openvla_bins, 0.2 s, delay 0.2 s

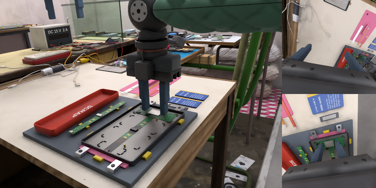R 31 29 519, 6 93 37, 82 16 -55, 38. L -234 -245 700, 6 93 37, 88 13 -46, 110. Camera 253, -6 -93 -37

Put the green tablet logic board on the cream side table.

128 128 128 128 128 128 57 128 128 128 128 128 128 255
